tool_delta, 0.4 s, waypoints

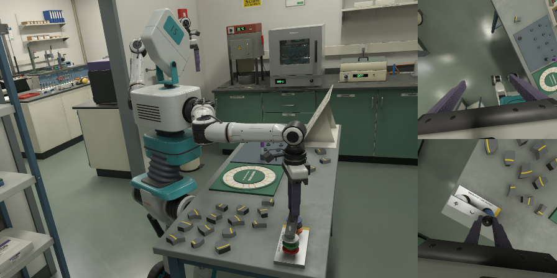R 216 586 946, -2 100 3, -3 -3 100, 29. L -138 242 2001, 0 100 0, 72 0 -69, 128. Base. Camera 1519, -3 32 95, 100 10 0

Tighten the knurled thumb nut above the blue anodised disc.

R500500499499501524489 L500500500 B500500500
